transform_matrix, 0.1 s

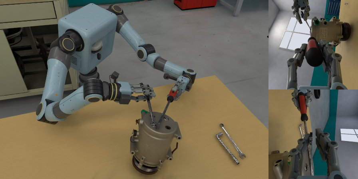R 611 -340 244, 67 67 -32, 28 18 94, 13. L 662 -199 159, -5 -97 22, -5 -22 -97, 30. Camera 851 -938 824, -35 67 -65, 88 47 1
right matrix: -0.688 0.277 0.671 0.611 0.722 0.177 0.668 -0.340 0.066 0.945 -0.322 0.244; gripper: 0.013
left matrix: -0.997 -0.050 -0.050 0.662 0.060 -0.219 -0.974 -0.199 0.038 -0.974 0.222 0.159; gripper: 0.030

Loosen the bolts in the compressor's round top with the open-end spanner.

right matrix: -0.680 0.282 0.677 0.612 0.730 0.168 0.663 -0.338 0.073 0.945 -0.320 0.244
left matrix: -0.997 -0.052 -0.049 0.662 0.058 -0.211 -0.976 -0.199 0.040 -0.976 0.213 0.159; gripper: 0.001
